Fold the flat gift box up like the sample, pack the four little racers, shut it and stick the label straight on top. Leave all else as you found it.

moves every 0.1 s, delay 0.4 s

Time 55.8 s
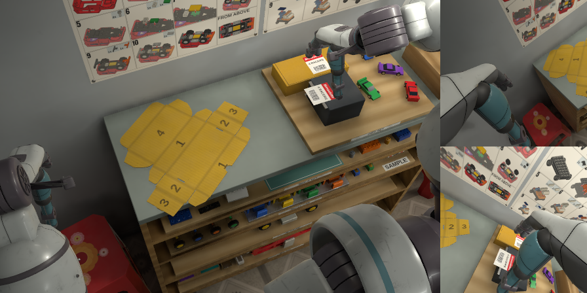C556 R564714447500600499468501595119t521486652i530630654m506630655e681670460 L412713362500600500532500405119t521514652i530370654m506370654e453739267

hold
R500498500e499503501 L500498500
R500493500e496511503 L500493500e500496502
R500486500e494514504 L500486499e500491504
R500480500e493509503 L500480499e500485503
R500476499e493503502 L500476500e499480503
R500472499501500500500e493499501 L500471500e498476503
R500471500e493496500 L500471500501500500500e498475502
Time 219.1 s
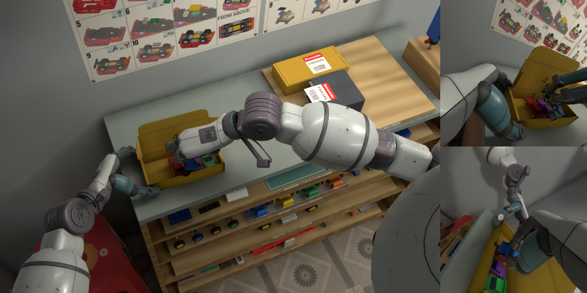C556 R477750407470590531406479471020t521537653i530578655m506576654e625727381 L454760401577556531535503407089t522497653i529387654m506387654e420731246

R500516501t501509498i499493498m500498499 Lt500487500i500507500
R500514500 Lt500490500i500505500m500505500
R500514500 Lt500492500i500504500m500504500
R500509500 Lt499494500i500502500m500503500
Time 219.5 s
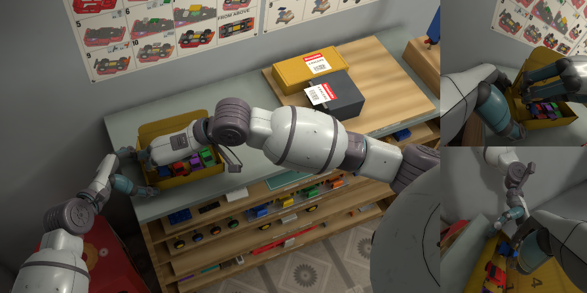C556 R463755405468590530408478468020t521537653i530578655m505576654e613728381 L454760401577556531535503406089t522497653i529387655m506387654e420731246

Lt499495500
Rt502511497m501497499 Lt500496500i500501500m500502500
Rt502512497i500491497m501496499 Lt500497500
R500500500500500500500t502513497i500490497 Lt500497501
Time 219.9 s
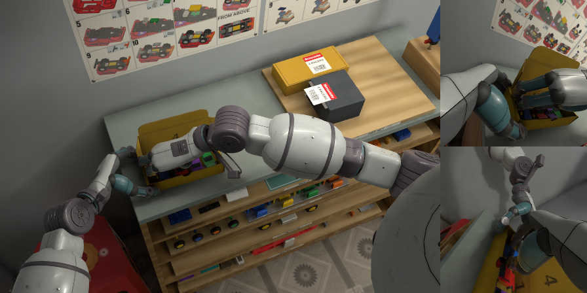C556 R463761405467590530408477468020t521537653i530578655m505576654e613730379 L454760401577556531535503407089t522496653i529388654m506387654e420731246

hold
hold
hold
R500500500
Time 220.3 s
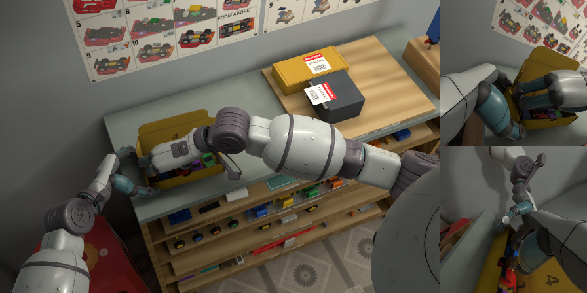C556 R463761405467590530408477468020t521537653i530579655m506576654e613730379 L454760401577556531535503407090t522497653i529387654m506387654e420731246

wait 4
R500501500t501507498i500495498m500498499 Lt499493500i500503501m500503500
R500502500t500501500i500499500m500499500 Lt500489500i500506501m500505500
R500503500t500499500i500501500m500501500
hold
Rt500499500i500501500m500502500 Lt500491500i500505500
Rt501498500i500501500m500502500 Lt500492500i500504500m500504500
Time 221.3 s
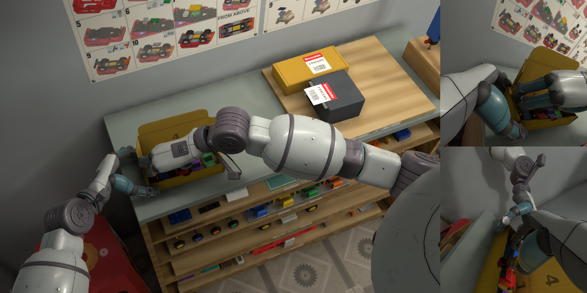C556 R463761405467590530408477468021t521537653i530579655m506576654e613730379 L454760401577556531535503407089t522497653i529387654m506387654e420731246

Ri500501500m500503500 Lt500493500
R500502500500500499500t501498500i500501500 Lt499494500i500503500m500503500
Rm500503501 Lt499495500i500502500
Rm500503501 Lt500496500i500501500
